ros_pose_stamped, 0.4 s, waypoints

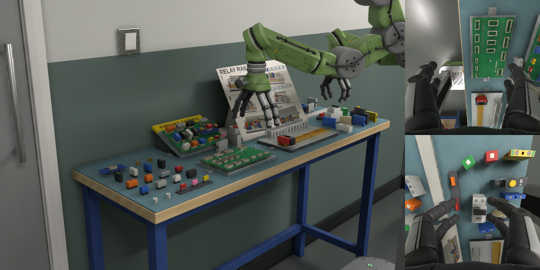R 403 -172 106, -1 -9 -100, -100 5 1, 56, tips 18 -36 147, 18 36 147, -18 35 147, -18 -36 146. L 279 519 163, 0 0 -100, 100 -4 0, 126, tips 18 74 147, 18 -74 147, -18 -74 147, -18 74 147. Base. Camera -643 1619 545, 70 -66 -29, -69 -73 -1
right_pose: {position: {x: 0.4026, y: -0.1715, z: 0.1062}, orientation: {x: 0.690, y: -0.723, z: 0.028, w: 0.033}}
right_gripper: {position: 0.0556}
right_thumb: {thumb_x: 0.0184, thumb_y: -0.0361, thumb_z: 0.1467}
right_index: {index_x: 0.0184, index_y: 0.0355, index_z: 0.1465}
right_middle: {middle_x: -0.0184, middle_y: 0.0355, middle_z: 0.1466}
right_ring: {ring_x: -0.0184, ring_y: -0.0357, ring_z: 0.1464}
left_pose: {position: {x: 0.2788, y: 0.5185, z: 0.1633}, orientation: {x: 0.723, y: 0.691, z: 0.001, w: 0.001}}
left_gripper: {position: 0.1261}
left_thumb: {thumb_x: 0.0184, thumb_y: 0.0740, thumb_z: 0.1466}
left_index: {index_x: 0.0184, index_y: -0.0741, index_z: 0.1465}
left_middle: {middle_x: -0.0184, middle_y: -0.0741, middle_z: 0.1465}
left_ring: {ring_x: -0.0184, ring_y: 0.0741, ring_z: 0.1465}
base: {forward: 0.0000, left: 0.0000, turn_left: 0.000}

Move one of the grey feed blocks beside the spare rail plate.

right_pose: {position: {x: 0.4599, y: -0.1873, z: 0.1065}, orientation: {x: 0.511, y: -0.859, z: 0.013, w: 0.026}}
right_gripper: {position: 0.0672}
right_thumb: {thumb_x: 0.0184, thumb_y: -0.0419, thumb_z: 0.1467}
right_index: {index_x: 0.0184, index_y: 0.0418, index_z: 0.1465}
right_middle: {middle_x: -0.0184, middle_y: 0.0422, middle_z: 0.1466}
right_ring: {ring_x: -0.0184, ring_y: -0.0421, ring_z: 0.1464}
left_pose: {position: {x: 0.2793, y: 0.5182, z: 0.1633}, orientation: {x: 0.723, y: 0.691, z: 0.001, w: 0.001}}
base: {forward: 0.0000, left: 0.0001, turn_left: 0.000}
